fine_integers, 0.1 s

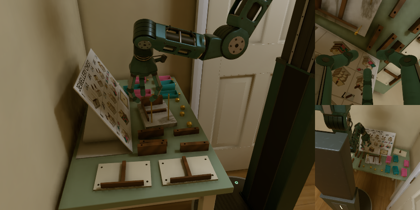R 481 -74 968, 1 -1 -100, 4 100 -1, 41, tips 0 -29 153, 25 14 152, -24 14 152. Base. Camera 592 627 1331, -19 -85 -49, -97 23 -1
48142,-7439,96759,620,31347,-200,4058,0,-2905,15256,2477,1430,15216,-2434,1406,15207,0,0,0

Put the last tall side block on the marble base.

48510,-2495,95152,882,31359,-55,4020,0,-2912,15254,2501,1413,15211,-2407,1388,15201,0,0,-5
